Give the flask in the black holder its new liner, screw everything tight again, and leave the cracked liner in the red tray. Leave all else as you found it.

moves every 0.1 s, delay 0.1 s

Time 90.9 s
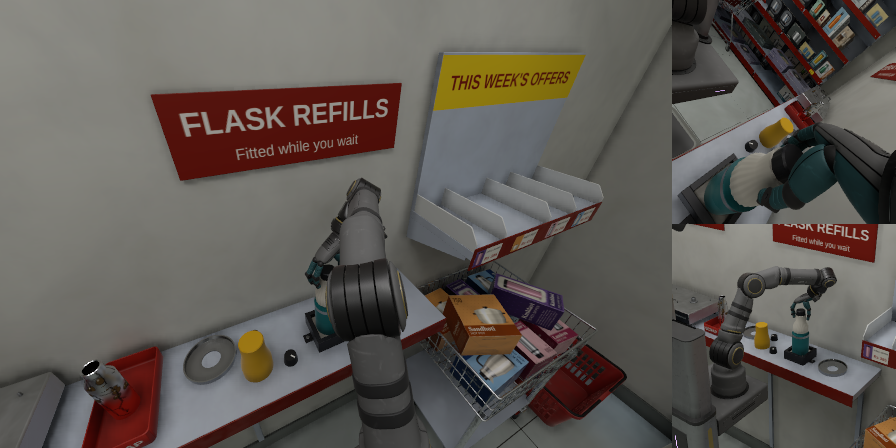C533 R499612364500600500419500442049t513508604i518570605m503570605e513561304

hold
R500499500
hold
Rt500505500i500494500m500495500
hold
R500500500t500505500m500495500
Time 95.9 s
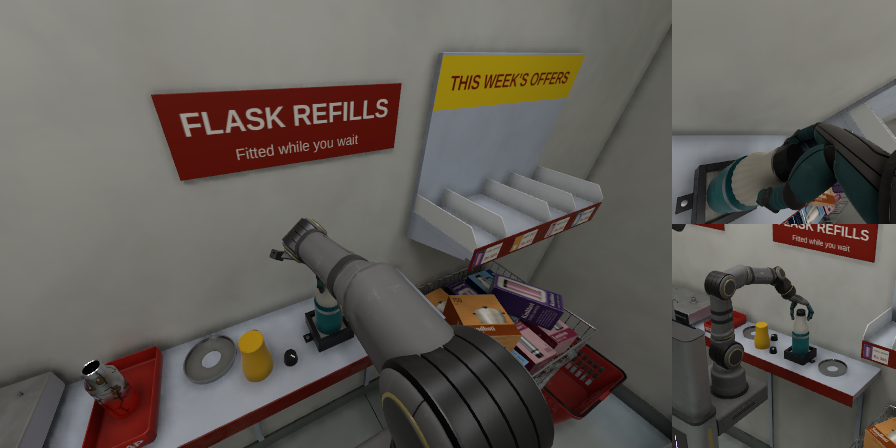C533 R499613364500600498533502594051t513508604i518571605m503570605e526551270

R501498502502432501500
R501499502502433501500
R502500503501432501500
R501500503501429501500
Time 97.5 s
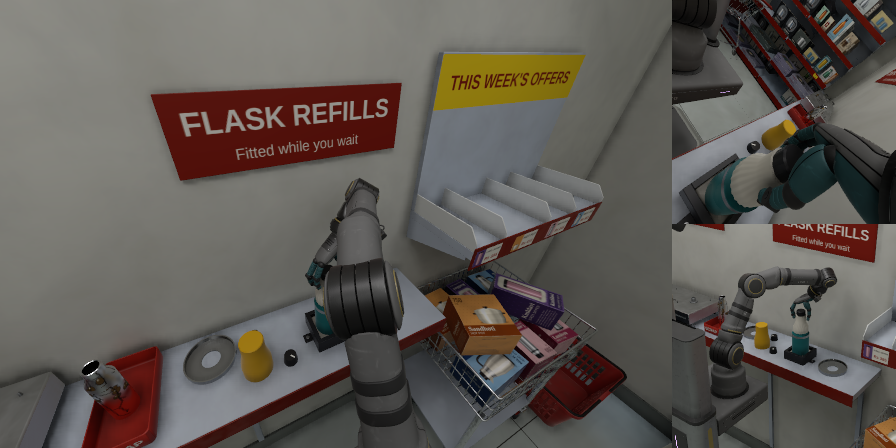C533 R499613364500600500420500440049t513509604i518570605m503571605e512562305

hold
Rt500505500i500494500m500495500
hold
Rt500505500m500495500
R500499500t500504500i500495500m500495500
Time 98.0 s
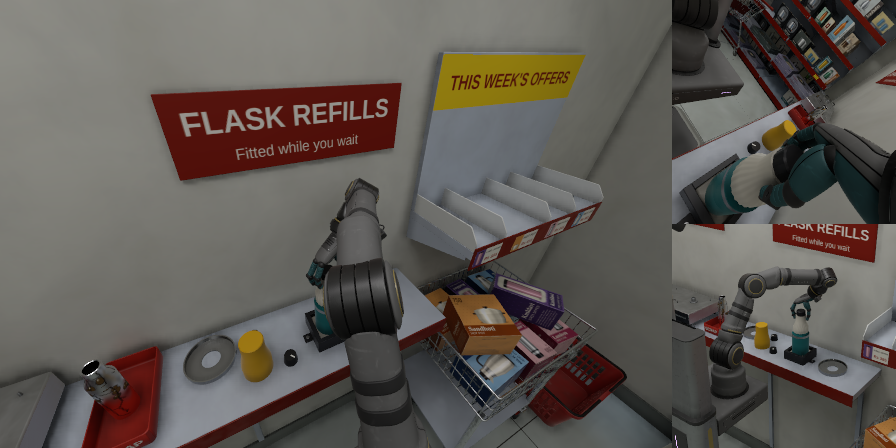C533 R499613364500600500421500439041t513512604i518566605m503567605e512562305

Rt500504500i500501500m500495500
Rt500499500i500501500m500495500
Rt500507499i500495499m500498499
Rt501517497i499489499m500496499
Rt501516497i499490499
Rt501515497m501495499
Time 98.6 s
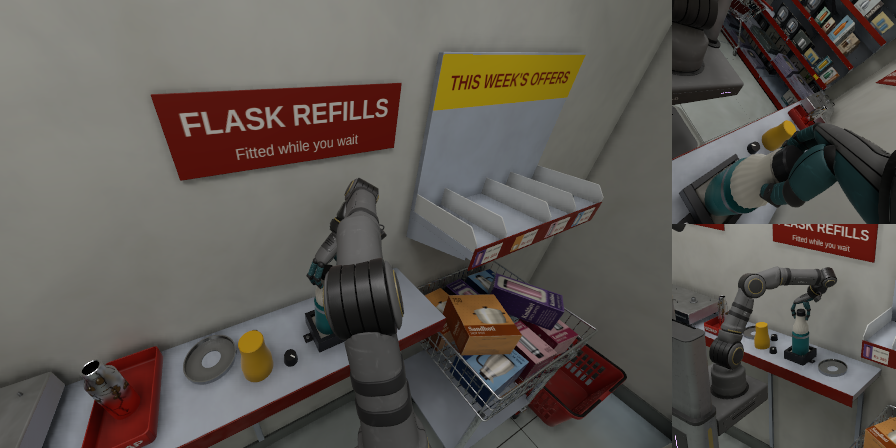C533 R499613364500600500420500439037t513515604i518564605m503564605e512562305

R500500500500507500500t501516497i500490498m501494498
R500500500500522500500i500489498
R500500500500540500500t501517496
R500500500500557500500
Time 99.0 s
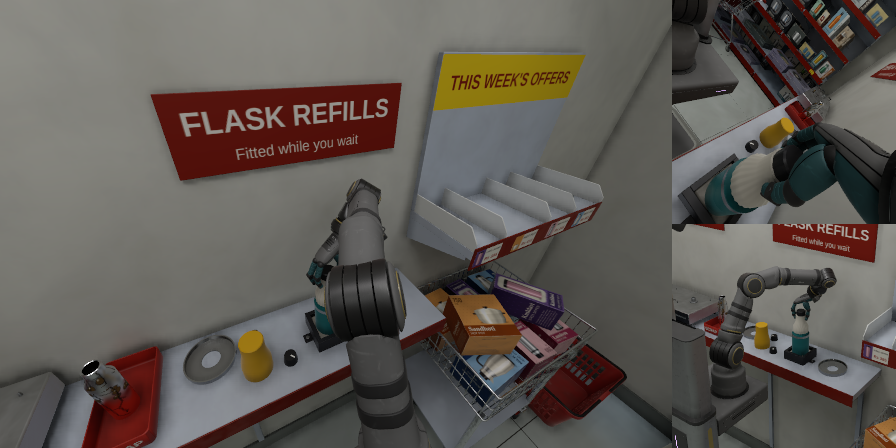C533 R499613364500600500415500448036t513515604i518564605m504564605e513561304

R500500500500568500500t501518496i499489498
R501500500500574500500t502518496
R501501500500577500500t502519496i499488498m500493498
R501501500500578500500t502520495i499487497
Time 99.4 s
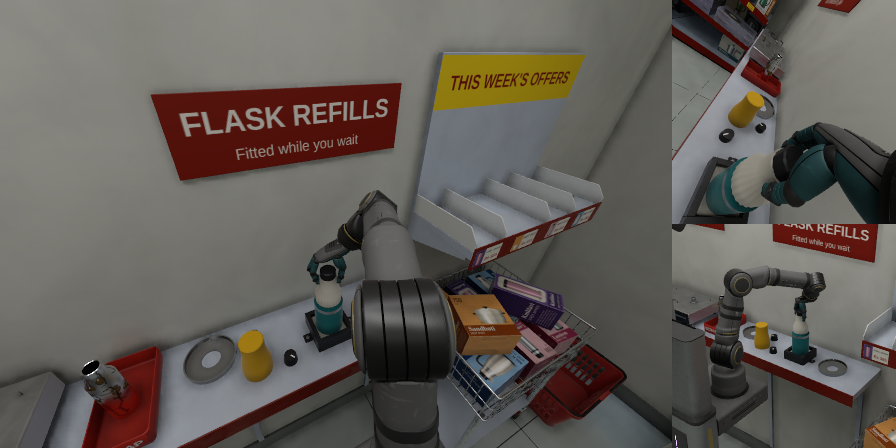C533 R499613364501600500401501514036t512515604i518564605m504564605e519554289

R501501501500577501500t503522494i499486497m500492498
R500500501501573501500t503522494i499485497
R500500502502570501500
R500500502502568500500m500491498
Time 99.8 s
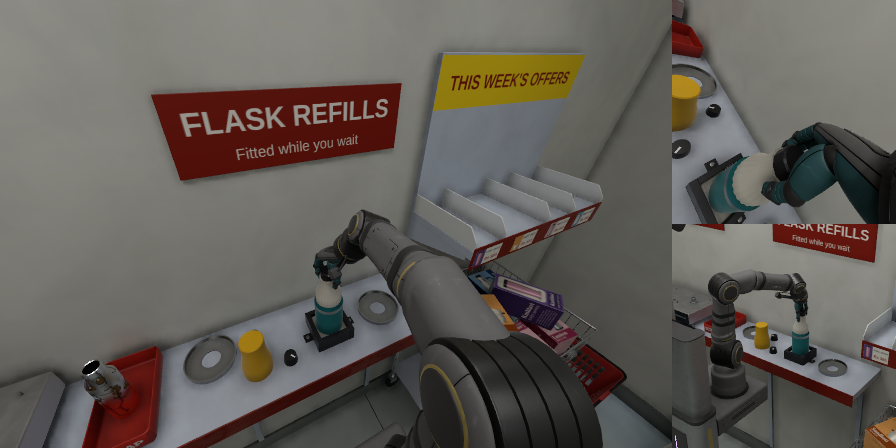C533 R499613364501600498441502581035t513516604i518564605m503564605e533552272

R500500502502568499500
R500501502501571499500
R500501502501574499500
R501501502501577499500
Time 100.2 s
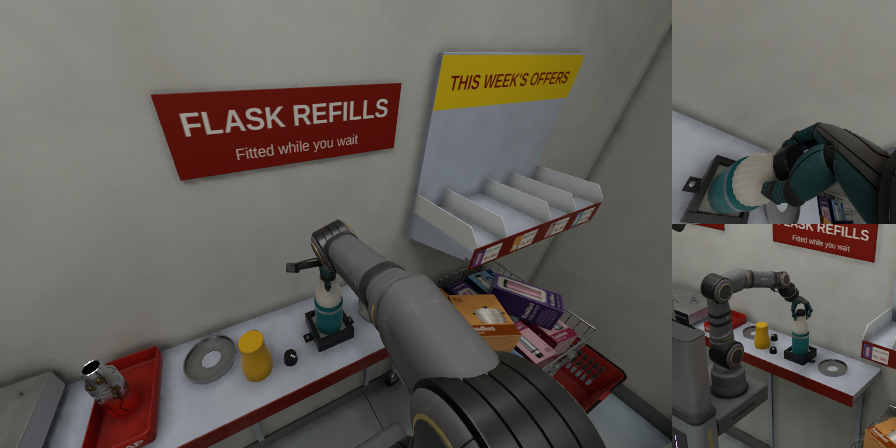C533 R499613364499600498507502600035t513516604i518564605m503564605e530552267

R501501502501578499500
R501500502501574498500
R501501502500566498500
R501500501500548498500
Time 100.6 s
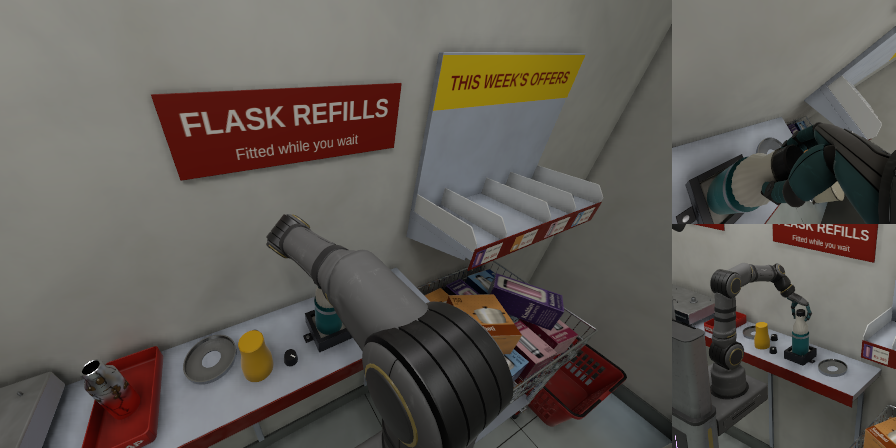C533 R499613364499600500576501565035t513516604i518564605m503564605e523552277

R501500501499529499500
R501500500
hold
hold
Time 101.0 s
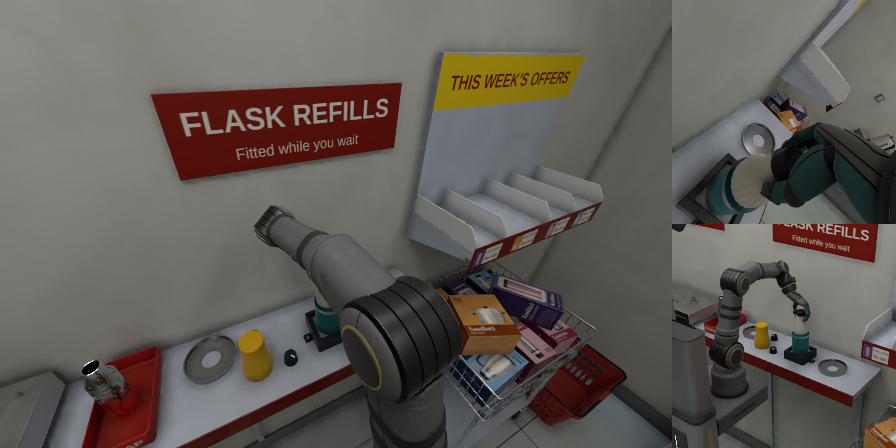C533 R499613364500600500593500537035t513516604i518563605m503563605e518554287

hold
R501500500500500500500t502519495i499488497m501493498
R501500500500499500500t501508499i500495499m500497499
R501500500500497500500t500499500i500501500m500501500
R501500501500493500500t500499500
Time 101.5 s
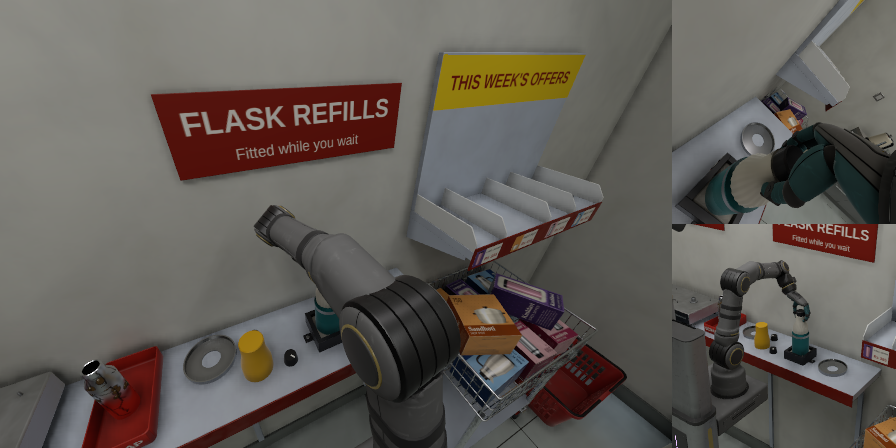C533 R499613364500600500593500537037t513515604i518564605m503564605e518554287

R501500501500480500500t500499500i500502500m500502500
R500500501500465500500t500499500i500502500m500503500
R501500500500448500500t499496500i500504500m500505500
R501500500500436500500t499494500i500504500
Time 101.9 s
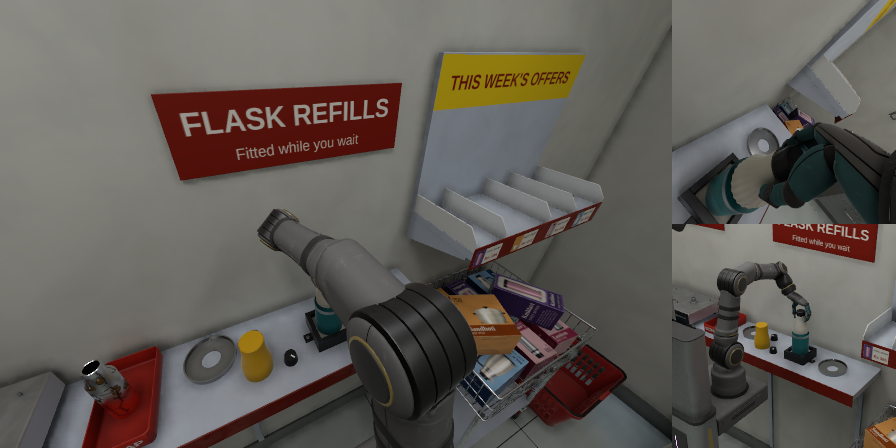C533 R499613364500600500583500556042t514512604i518566605m503566605e520553284

R501500500500428500500t499495500m500503500
R500499500501425500500t500498500
R500498501501427500500i499501500
R501498501502429501500t500501500e525502487
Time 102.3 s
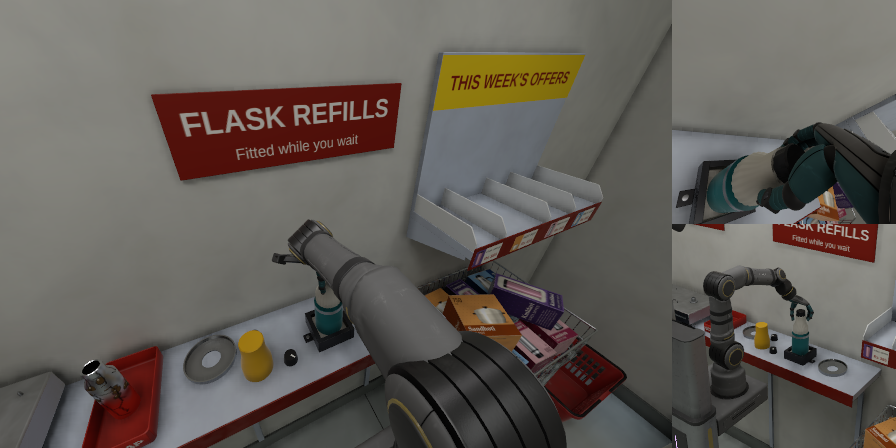C533 R499614364500600498524502597050t513508604i518570605m503570605e526551270

R501498502502432501500
R501499502502433501500
R501499502501432500500
R501499503501429501500
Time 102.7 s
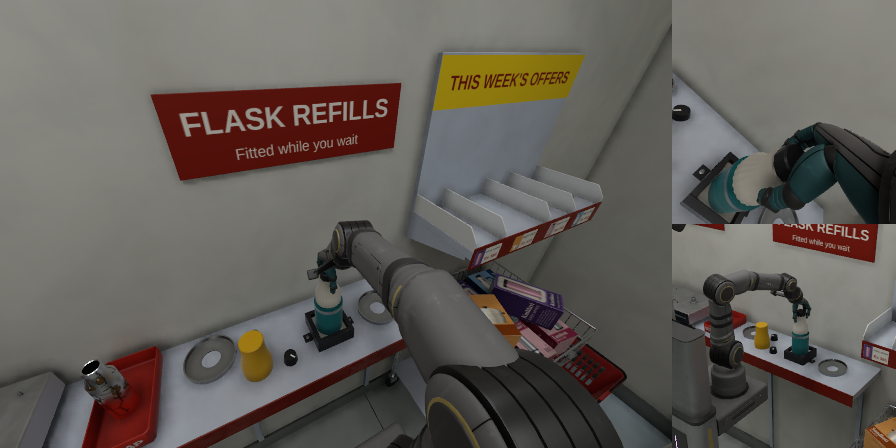C533 R499614364500600498455502589049t513508604i517570605m503570605e533552268

R500498503502425501500
R499497503502423502500
R498497503503422502500
R499498502502422502500
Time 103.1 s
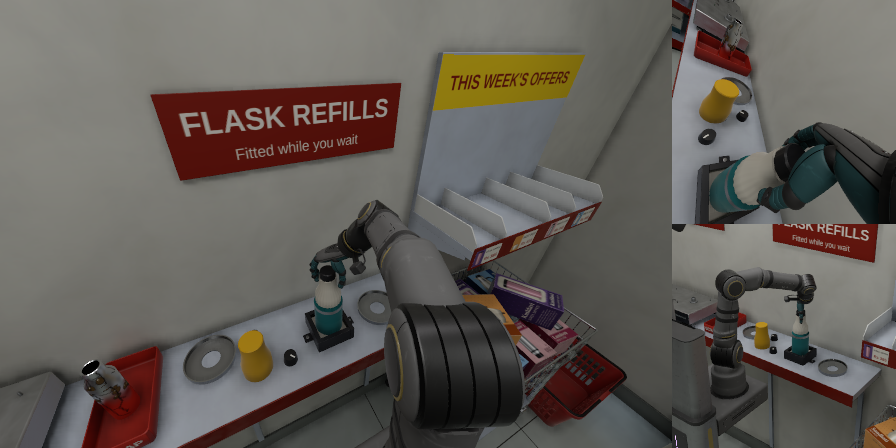C533 R499613364502600499406502533049t513508604i517570605m503570605e526552280

R499499501500425502500
R500500500499432502500
R500501500498446502500
R501501500499465501500
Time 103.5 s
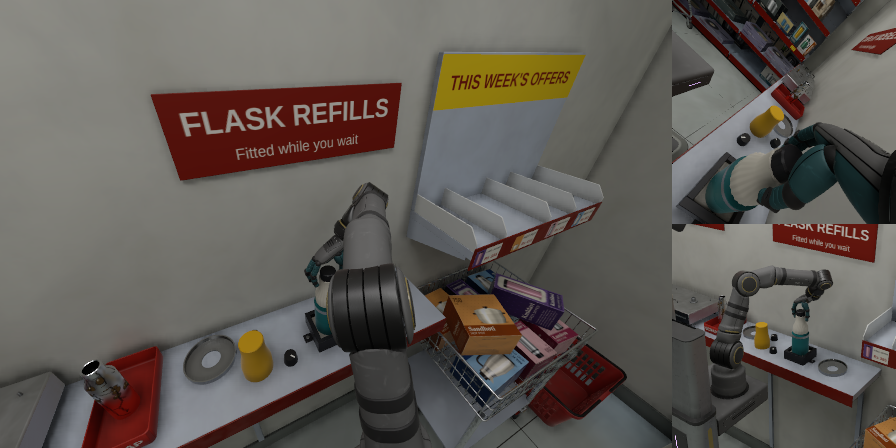C533 R499613364501600501409501459049t513508604i517570605m503570605e514558299

hold
hold
hold
R500500500
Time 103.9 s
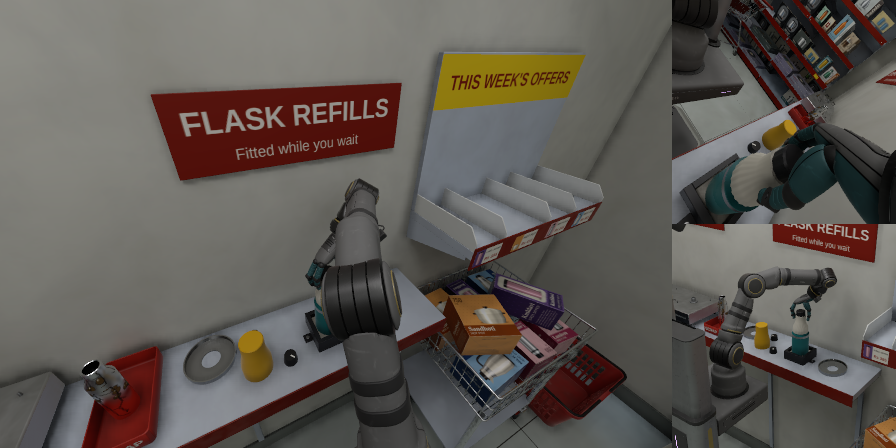C533 R499613364500600500421500439049t513508604i517570605m503570605e512562305

hold
Rt500506500i500495500m500495500
hold
Ri500495500m500495500
Rt500504500i500495500m500495500
Rt500504500i501500500m500495500
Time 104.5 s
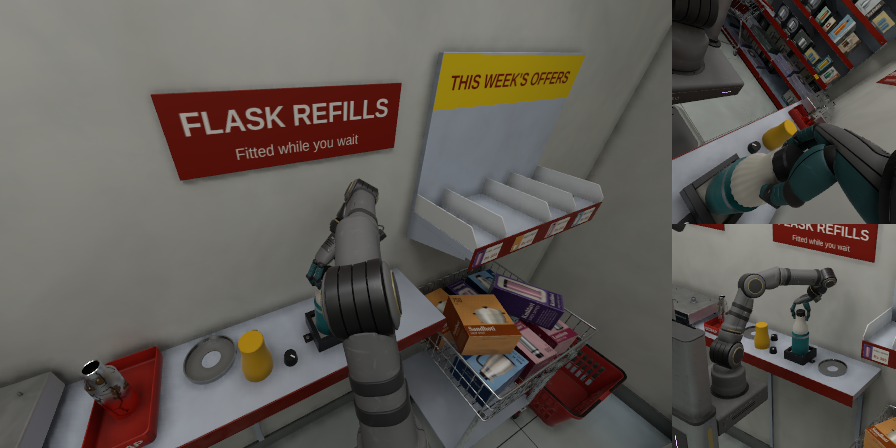C533 R499613364500600500421500439040t513513604i517566605m503566605e512562305

Rt500499500i500501500m500495500
Rt500507499i500495499m500499499
Rt501516497i499489499m501496499
Ri500490499
Rm500495499
R501500500500506500500t501516497i500489498m500494498
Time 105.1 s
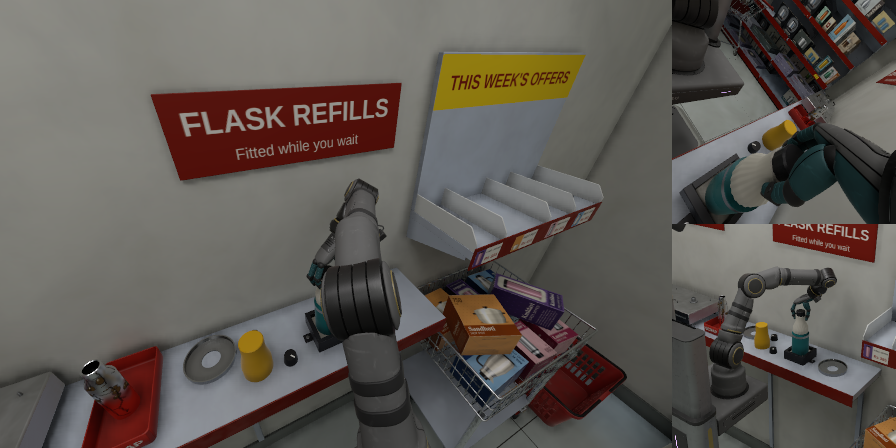C533 R499613364500600500421500439036t513515604i518564605m503563605e512562305

R501500500500520500500
R501501500500536500500t501518496i499487497m500492498
R500501500500552500500t502519496
R500502500500562500500i499487498
